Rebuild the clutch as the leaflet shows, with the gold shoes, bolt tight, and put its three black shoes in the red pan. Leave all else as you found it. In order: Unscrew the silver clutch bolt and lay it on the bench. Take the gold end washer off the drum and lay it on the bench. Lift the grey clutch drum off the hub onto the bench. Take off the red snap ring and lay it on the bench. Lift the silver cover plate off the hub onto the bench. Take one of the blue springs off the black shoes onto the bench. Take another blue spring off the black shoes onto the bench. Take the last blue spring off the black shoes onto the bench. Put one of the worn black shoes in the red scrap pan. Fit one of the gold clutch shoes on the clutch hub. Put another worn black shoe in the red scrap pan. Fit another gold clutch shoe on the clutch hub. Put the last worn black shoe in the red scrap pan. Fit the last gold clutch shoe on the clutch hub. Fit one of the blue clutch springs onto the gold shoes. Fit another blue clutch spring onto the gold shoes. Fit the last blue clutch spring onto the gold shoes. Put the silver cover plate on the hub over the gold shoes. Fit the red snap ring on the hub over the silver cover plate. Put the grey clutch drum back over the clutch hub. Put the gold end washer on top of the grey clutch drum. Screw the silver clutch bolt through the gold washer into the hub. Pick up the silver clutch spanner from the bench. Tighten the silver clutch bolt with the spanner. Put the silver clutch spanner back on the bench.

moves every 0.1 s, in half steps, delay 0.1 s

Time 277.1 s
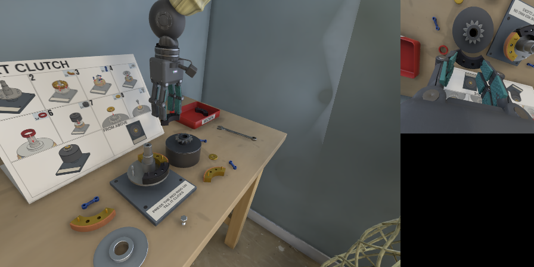C530 R481563383500600500436500423053e569423373

R542524611503574500500
R540524610501572499500
R540526610501572499500
R540528613500574500500
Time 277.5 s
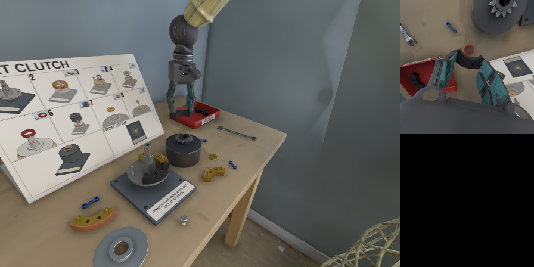C530 R489568405500600500407500463053e569424378

R540526613501574501500e493520534
R540524610503572500500
R538524606501572499500
R534522591500572500500
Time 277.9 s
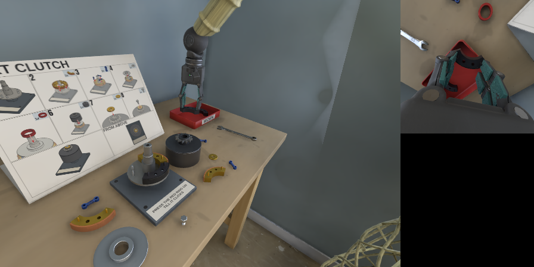C530 R498574430500600500402500518053e568428385

R529522575501568501500
R522524561503544500500
R518528546501520499500
R510536528500506500500
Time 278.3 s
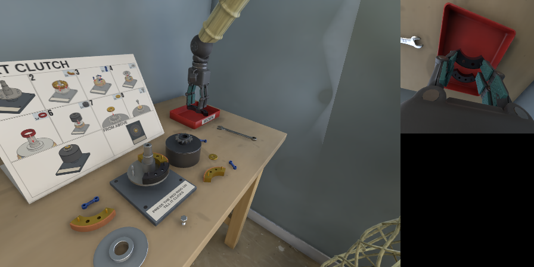C530 R505580448500600500421500561053e565434389

R505540513
R503532500
R501518496501500501510
hold
